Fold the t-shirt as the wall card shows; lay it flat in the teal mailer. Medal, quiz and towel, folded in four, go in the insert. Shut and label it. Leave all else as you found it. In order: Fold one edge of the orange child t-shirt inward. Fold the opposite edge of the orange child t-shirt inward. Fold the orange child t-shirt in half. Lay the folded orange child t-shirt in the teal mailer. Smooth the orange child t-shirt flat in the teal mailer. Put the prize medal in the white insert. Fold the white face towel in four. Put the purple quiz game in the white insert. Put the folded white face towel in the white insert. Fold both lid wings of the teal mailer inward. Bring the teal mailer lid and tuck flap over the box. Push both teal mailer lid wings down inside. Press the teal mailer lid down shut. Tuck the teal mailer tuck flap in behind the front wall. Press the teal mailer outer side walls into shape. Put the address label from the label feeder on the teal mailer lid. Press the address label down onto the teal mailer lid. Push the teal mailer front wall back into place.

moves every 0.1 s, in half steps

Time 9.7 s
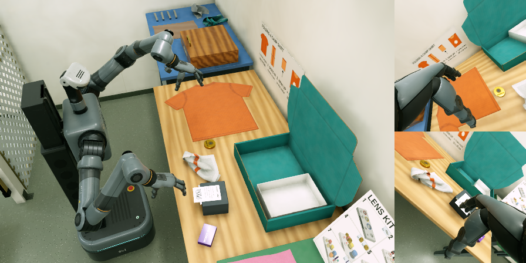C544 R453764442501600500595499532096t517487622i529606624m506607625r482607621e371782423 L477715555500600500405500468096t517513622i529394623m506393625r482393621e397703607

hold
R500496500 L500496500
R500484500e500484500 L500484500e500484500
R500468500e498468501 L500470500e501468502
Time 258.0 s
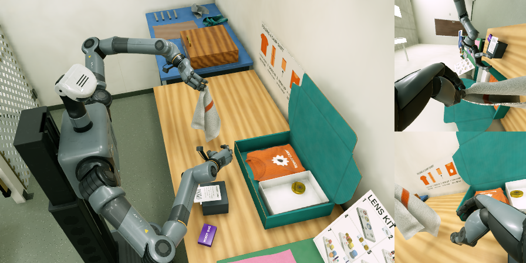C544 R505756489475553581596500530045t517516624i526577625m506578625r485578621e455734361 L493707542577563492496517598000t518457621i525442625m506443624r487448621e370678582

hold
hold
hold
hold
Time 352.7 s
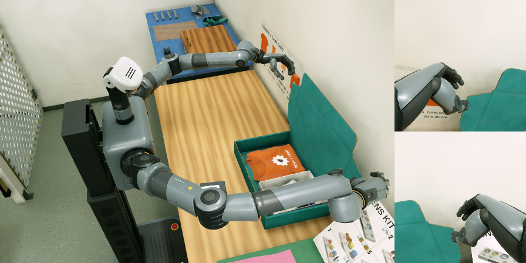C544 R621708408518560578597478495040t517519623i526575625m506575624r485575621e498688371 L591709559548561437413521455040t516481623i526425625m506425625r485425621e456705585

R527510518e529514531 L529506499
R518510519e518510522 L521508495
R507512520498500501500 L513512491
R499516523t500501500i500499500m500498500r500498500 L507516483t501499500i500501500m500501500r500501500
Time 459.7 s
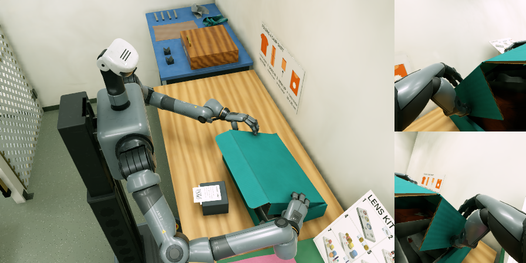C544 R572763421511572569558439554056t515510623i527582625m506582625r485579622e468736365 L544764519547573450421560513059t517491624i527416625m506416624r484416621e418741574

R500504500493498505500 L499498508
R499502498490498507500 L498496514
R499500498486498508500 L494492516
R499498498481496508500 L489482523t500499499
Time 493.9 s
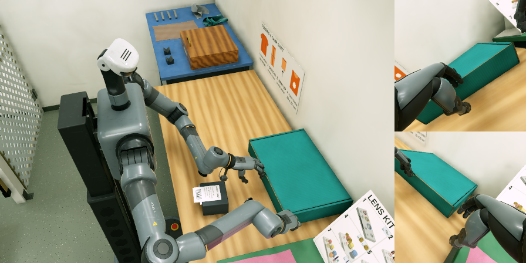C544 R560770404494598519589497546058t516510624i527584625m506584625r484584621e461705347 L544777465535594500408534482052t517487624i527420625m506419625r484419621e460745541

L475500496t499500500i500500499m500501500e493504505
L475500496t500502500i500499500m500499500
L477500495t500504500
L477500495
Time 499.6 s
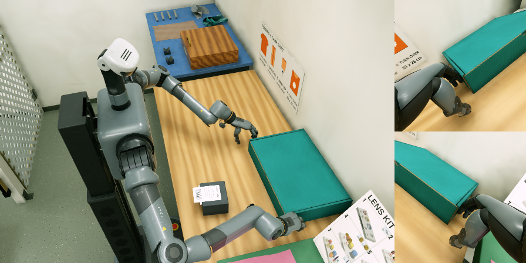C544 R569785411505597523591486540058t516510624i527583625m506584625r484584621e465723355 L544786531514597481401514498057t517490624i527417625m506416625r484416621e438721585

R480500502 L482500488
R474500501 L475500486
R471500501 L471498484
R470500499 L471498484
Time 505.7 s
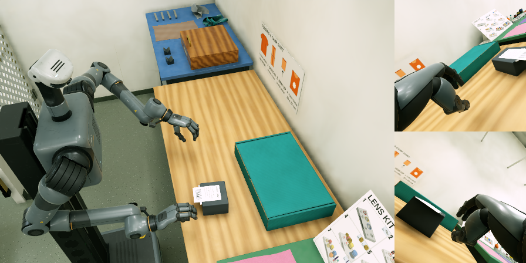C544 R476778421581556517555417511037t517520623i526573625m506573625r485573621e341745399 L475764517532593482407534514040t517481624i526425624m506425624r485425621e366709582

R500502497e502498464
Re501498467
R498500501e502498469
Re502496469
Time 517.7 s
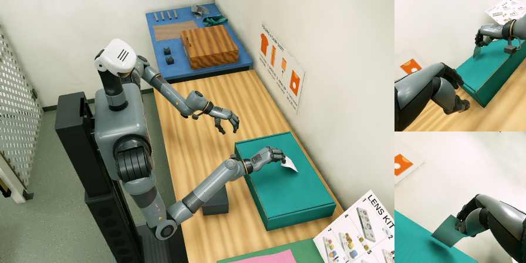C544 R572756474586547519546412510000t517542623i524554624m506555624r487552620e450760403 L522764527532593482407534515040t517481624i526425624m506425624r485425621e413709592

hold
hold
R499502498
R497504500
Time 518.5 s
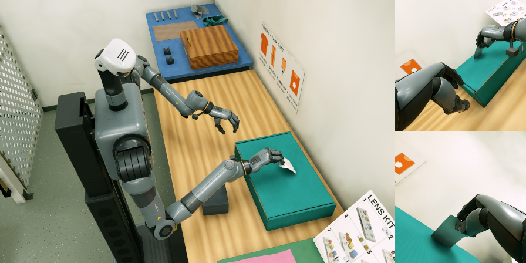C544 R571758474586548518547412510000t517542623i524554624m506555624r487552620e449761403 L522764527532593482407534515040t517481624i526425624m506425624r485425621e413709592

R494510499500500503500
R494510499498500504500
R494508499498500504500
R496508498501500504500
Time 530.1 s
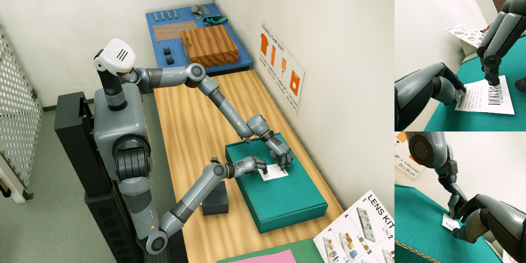C544 R550769470568572515570430515022t517527623i525566624m506566624r486566621e444757387 L577774476523592470435538566000t516454621i524448625m506450624r487449621e484698548

R497498495
R487496489t500497500i500504500m500503500r500504500
R474494481500500503500
R465492475t500497500m500503500
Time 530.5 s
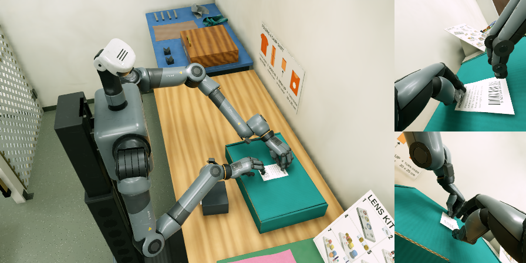C544 R546767467567572515571431515028t517525624i526569624m506569624r485570621e441756384 L577774476523592470435538566000t516454621i524448625m506450624r487449621e484698549

R458494471500500503500t500496500i500504500m500504500r500504500e459488470
R454498469t500497500i500502500m500503500r500502500e452484470
R450504467498500504500t500495500i500505500m500505500r500505500e448480468
R452512470t500497500i500502500m500502500r500502500e449480473
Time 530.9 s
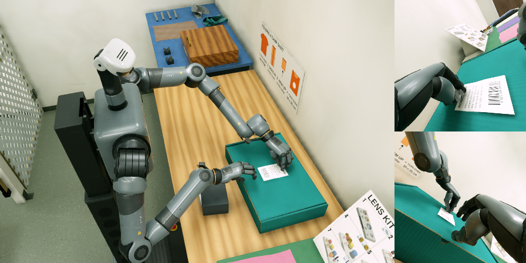C544 R535768460566574515572433516037t517520624i526574624m506574624r485574621e431752377 L577774476523592470435538566000t516454621i524448625m506450624r487449621e484698548

R472522481500500503500t500495500i500504500m500504500r500504500e465488488 L500514497
R497530492t500497500m500502500e484498502
R509530499t500497500i500503500m500503500r500503500e497504507
R511526502e502506506
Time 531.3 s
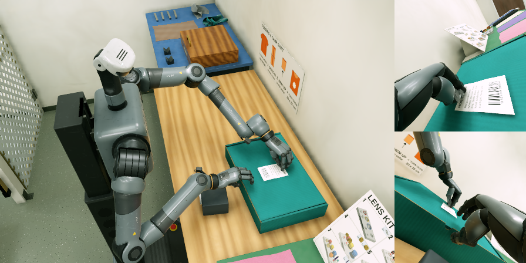C544 R533773459565574514573433516044t517516623i526577624m506577625r485577621e427751376 L577774476523592469435538566000t516454621i524448625m506450624r487449621e484698548

R508514501e502504506
Re500502503
L500512500
hold
L499514498
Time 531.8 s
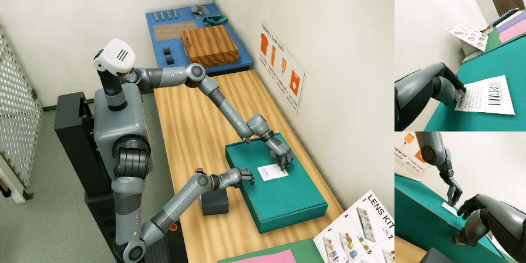C544 R533774459565574515573433516045t517516623i526577624m506578625r485578621e427752377 L577774476523592470435538566000t516454621i524448625m506450624r487449621e484698548

L498514497
L493512497
L488512496
L483514493
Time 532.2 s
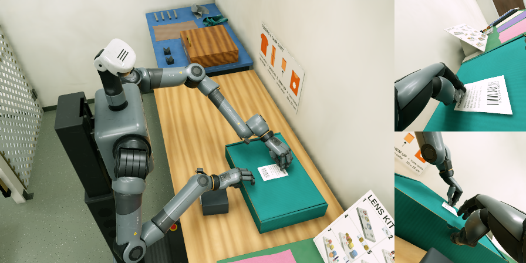C544 R534774459565574514573433516045t517516623i526577624m506578625r485578621e427752377 L576774476523592470435538566000t515454621i524448625m506449624r487449621e483699550

L477514492
L475514493
L475514493
L474516491
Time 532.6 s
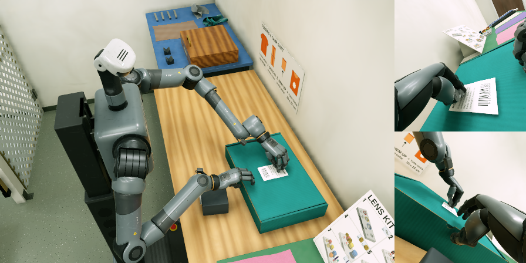C544 R534774459565574515573433516045t517516623i526577624m506578625r485578621e427752377 L572774474524592470435538566000t515453621i524448625m506449624r487449621e480704554

L475516493
L475516493
L474516491
L474516491
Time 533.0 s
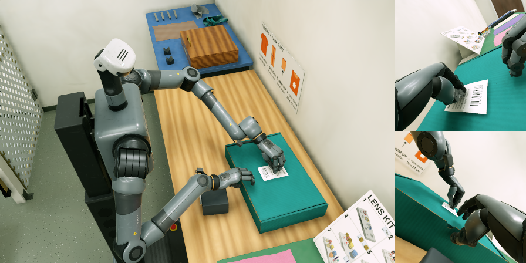C544 R534774459565574515573433516045t517516623i526577624m506578625r485578621e427752377 L568774473524592470435538566000t515452621i524448625m506448624r487449621e477708557

L474518494
L474518494
L473518492
L473518492
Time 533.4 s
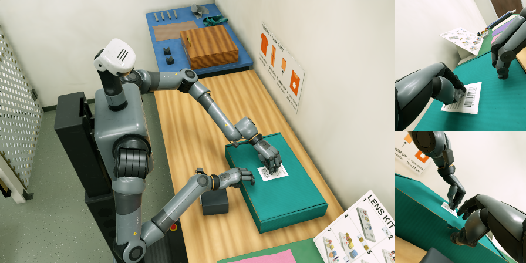C544 R534774459565574515573433516045t517516623i526577624m506578625r485578621e427752377 L563774472524592470435538566000t515452621i524448625m506448624r487449621e474712560

L473518492
L477516495
L478516493
L479516495
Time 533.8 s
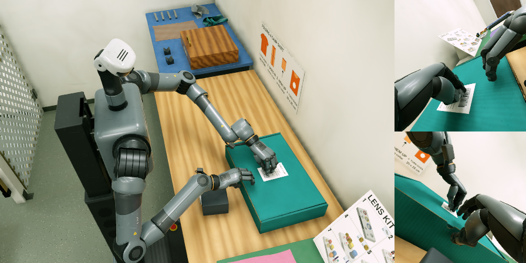C544 R534774459565574515573433516045t517516623i526577624m506578625r485578621e427752377 L559775471524592470435538566000t515453621i524448625m506448624r487449621e471716561

L483516497
L489516498
hold
L493516497t505481490i499517492m500509496
Lt503489494i499512495m500506498
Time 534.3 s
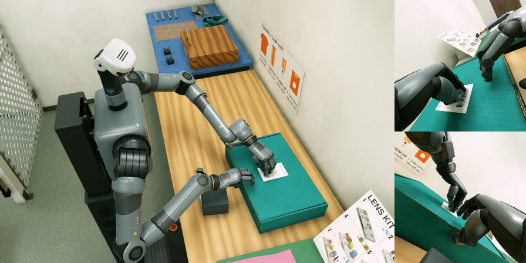C544 R534774459565574514573433516045t517516623i526577624m506578625r485578621e427752377 L558775470524592470435538566000t515453621i524448625m506448624r487449621e470717562

Lt502496497i499507497m500503499
Lt502492496i499509496m500504498
L496506501t502495498i500506497m500502499r500499500
R503500500 L495494503t501503501i500499499m500498500r500496500
R504500499 L494478509t501513503i501489502m500492501r499493500
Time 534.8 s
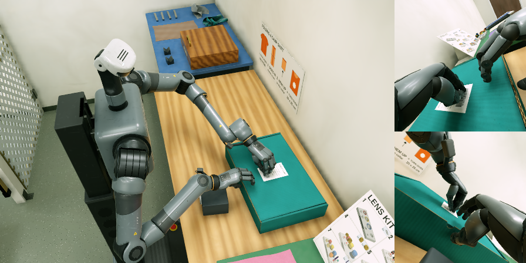C544 R534774459565574515573433516045t517516623i526577624m506578625r485578621e427752377 L557775471523593470435538566000t516455621i524447625m506448624r487448621e470716563

R504500499 L493464517500498500500t501508503i500496500m500495501r500495500
R506500501 L486458529499494498500t501511502i501493500m500492501r499492500
R508500504 L476462542499490498500t500503501i500499499m500498500r500497500
R511500505 L467466553499486498500t500507500i501493500m500493500r499493500
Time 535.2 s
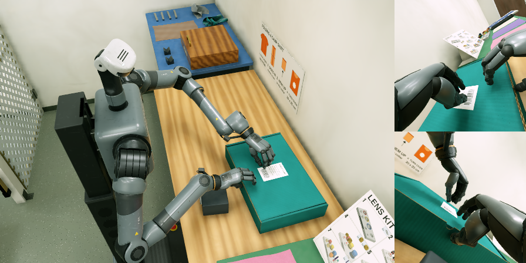C544 R535774459565574515573433516046t516515623i526577624m506578625r485578621e428752377 L554766477525592470432538563011t517467624i525439625m506439625r486439621e465714570

R512500504 L461470559498484497500t500501500i500499500m500499500r500499500
R514500502t501502500 L458474562498482497500t500506500i501494500m500494500r499494500
R516500501 L456478563498480497500t500502500i500499500m500499500r500499500
R514502502 L457478560499482498500t500507500i501494500m500494500r499494500
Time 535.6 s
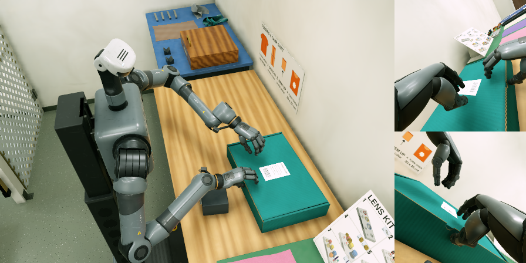C544 R538774460565575514573433516047t517514623i526577624m506578625r485578621e431753377 L545760491531591473425541552021t517472624i525435625m506435625r486434621e449718580

R514502502t501503500 L457480557499484498500t500501500i500499500m500499500r500499500
R512500504 L458482554499484498500t500506500i501494500m500494500r499494500
R512500504 L459482553499484498500t500501500i500499500m500499500r500499500
R512500504t500503500 L459482553499486498500t500506500i501494500m500494500r499494500
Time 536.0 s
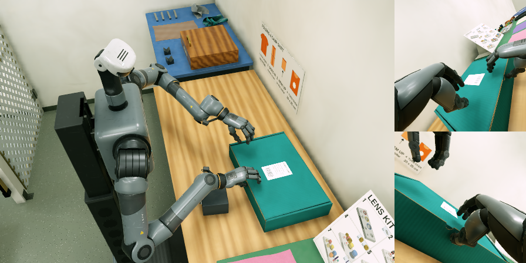C544 R540774460565575515573433516047t517515624i526577624m506578625r485578621e434753378 L536755503536590476420543542030t517476624i526430625m506430625r485430621e434718587

R512500504 L458484552499486498500t500501500i500499500m500499500r500499500
R514502502t500504500 L457486553498486497500t500506500i501494500m500494500r499494500e431478520
R511502502 L455488551498486497500t500501500i500499500m500499500r500499500
R511500502 L459490546499488498500t500506500i501494500m500494500r499494500
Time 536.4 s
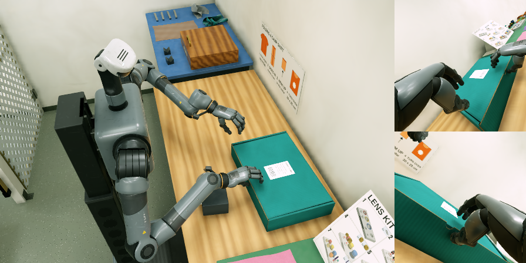C544 R543774461565575515573433516045t517516624i526577624m506578625r485578621e436753379 L526752515540589479417545532038t517480624i526426625m506426625r485425621e418714591

R510500503 L466492539500490500500t500501500i500499500m500499500r500499500
R508500501e502502506 L478494528500492500500t500506500i501494500m500494500r499494500
Re498502504 L486498518t500509500i501492500m500492500r499492500
L493500507500498500500
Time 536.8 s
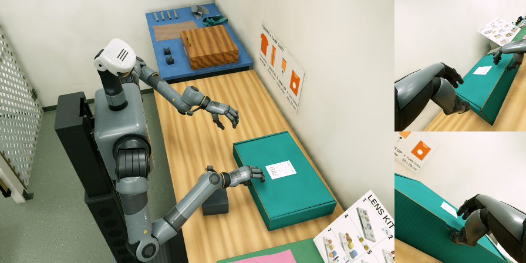C544 R544774461565575515573433516045t517516624i526577624m506578625r485578621e437754380 L520750522542589481415546528051t516486624i527419625m506419625r484419621e409710592

Rt500502500
hold
hold
hold
R493496497t499500500i500501500m500501500r500501500
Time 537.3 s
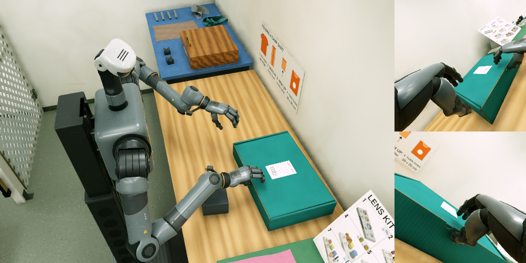C544 R544774461565575515573433516045t517517624i526577624m506578625r485578621e437754380 L520750522542589481415546527059t516491624i527416625m506416625r484415621e409710592

R484490494500500497500t500498500i500503500m500502500r500503500
R474482491501500494500t500496500i500504500m500504500r500504500
R468472486501500492500i500502500m500502500r500502500
R469462473502500489500t500495500i500504500m500504500r500504500e455484481
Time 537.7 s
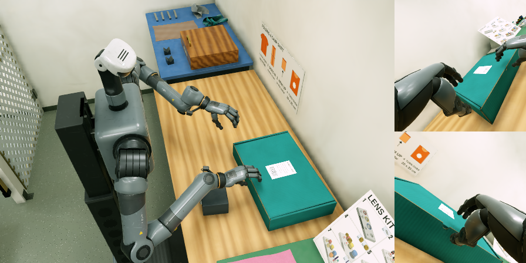C544 R539770459568572515570431516051t517514624i527581624m506581625r484581621e432752377 L520750522542589481415546527059t516491624i527416625m506416625r484415621e409710592

R475454461502500489500t500497500i500502500m500502500r500502500e454478474
R480452451502500489500t500495500i500504500m500505500r500504500e455472468
R482456447504500488500t500498500i500502500m500502500r500502500 L500500500
R480460448504500488500t500495500i500505500m500505500r500505500
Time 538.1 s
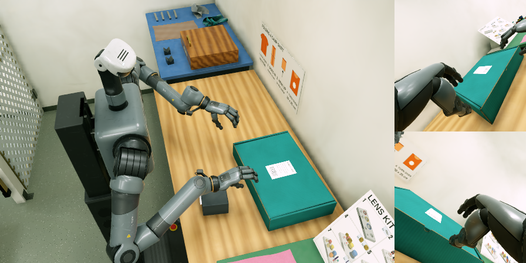C544 R534760449574565516564424514059t517509624i527584624m506585625r484585621e421746370 L520750522542589481415546527059t516491624i527416625m506416625r484415621e409710592

R479464449504500488500t500497500i500502500m500502500r500502500e434472493
R481468449504500488500t500495500i500505500m500505500r500505500e395494550
R482472447504500488500t500498500i500502500m500502500r500502500e387502580
R483474446502502489500t500495500i500504500m500504500r500504500e417492559
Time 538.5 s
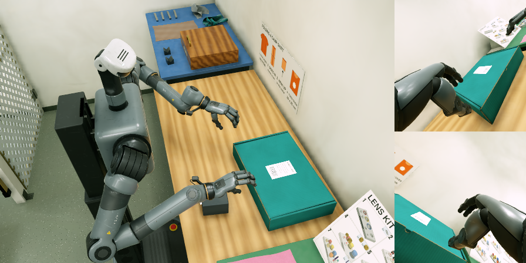C544 R530753438579558518557419513068t517505624i527589624m506589625r484589621e402743377 L520750522542589481415546527059t516491624i527416625m506416625r484415621e409710592

R489478449502502489500t500497500i500502500m500502500r500502500e448484530
R493486463501500492500t500497500i500503500m500503500r500503500e469486515
R495494476502500496500
R499498488m500501500
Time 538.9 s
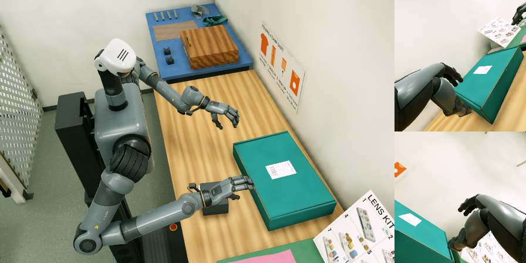C544 R528749430582554518552416512074t516502624i528592624m506592625r483592621e394740381 L520750522542589481415546527059t516491624i527416625m506416625r484415621e409710592

hold
R500500500
hold
hold
hold
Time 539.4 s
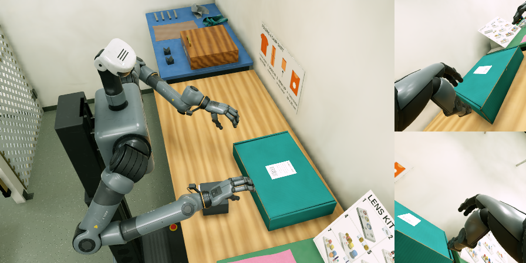C544 R528749429583553518552415512075t516501624i528592624m506593625r483593621e394740381 L520750522542589481415546527059t516491624i527416625m506416625r484415621e408710592

hold
R498498501
hold
hold
hold
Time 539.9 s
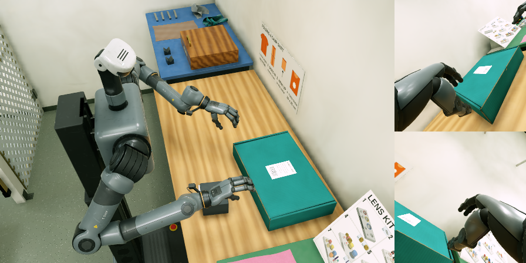C544 R528749429583553518552415512075t516501624i528592624m506593625r483593621e394740381 L520750522542589481415546527059t516491624i527416625m506416625r484415621e408710592

hold
hold
hold
hold
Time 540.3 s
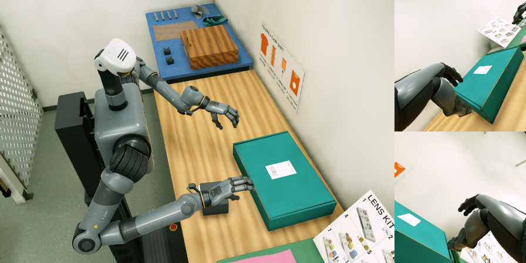C544 R528749429583553518552415512075t516501624i528592624m506593625r483593621e394740381 L520750522542589481415546527059t516491624i527416625m506416625r484415621e408710592

done
